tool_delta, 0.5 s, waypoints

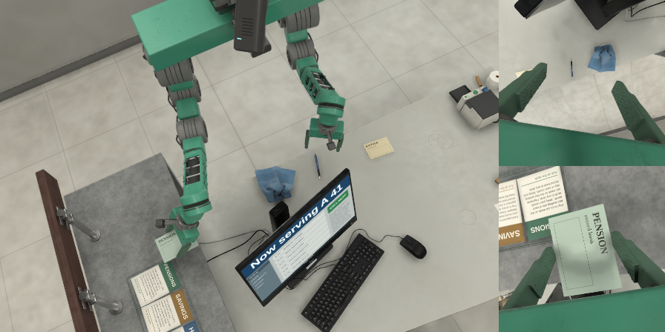R -400 1391 400, -47 85 -23, -46 -1 89, 87. L 114 1443 761, -8 100 -6, -99 -7 14, 104. Base. Camera 1963, -10 90 43, 99 11 0

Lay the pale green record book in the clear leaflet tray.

R589415560501501500494 L500500500
